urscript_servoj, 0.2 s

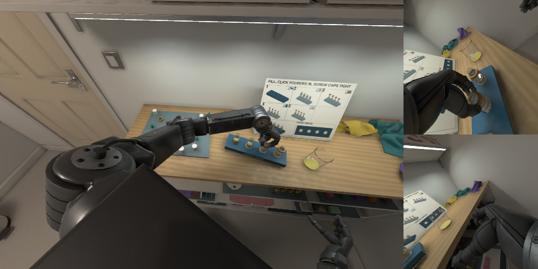R joints -35 28 -1 121 -42 -21 146, 411 -272 919, 77 54 -34, 57 -82 -1, 81, tips 13 -10 103, 18 89 104, 4 90 105, -11 90 102, -24 88 86. L joints 53 19 -60 78 55 -59 -6, 583 0 936, 1 0 -100, -61 79 0, 26, tips 12 -18 105, 21 -56 105, 5 -57 104, -8 -36 47, -18 -35 43. Torso joints 810. Base. Head 36 52. Camera 113 43 1473, 50 36 -79, 59 -81 0
servoj([-0.6167, 0.4960, -0.0259, 2.1181, -0.7394, -0.3625, 2.5563]) # right
rq_move(0) # right
set_thumb([0.013, -0.010, 0.103]) # right
set_index([0.018, 0.089, 0.104]) # right
set_middle([0.004, 0.090, 0.105]) # right
set_ring([-0.011, 0.090, 0.102]) # right
set_little([-0.024, 0.088, 0.086]) # right
servoj([0.9179, 0.3229, -1.0409, 1.3578, 0.9554, -1.0300, -0.0970]) # left
rq_move(172) # left
set_thumb([0.012, -0.018, 0.105]) # left
set_index([0.021, -0.056, 0.105]) # left
set_middle([0.005, -0.057, 0.104]) # left
set_ring([-0.008, -0.036, 0.047]) # left
set_little([-0.018, -0.035, 0.043]) # left
set_torso([0.810])
set_base([0.000, 0.000, 0.0000])
set_head([0.6263, 0.9102])

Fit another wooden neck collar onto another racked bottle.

rq_move(219) # left
set_thumb([0.013, -0.026, 0.103]) # left
set_index([0.020, -0.052, 0.104]) # left
set_middle([0.005, -0.054, 0.103]) # left
set_base([0.000, 0.000, -0.0001])
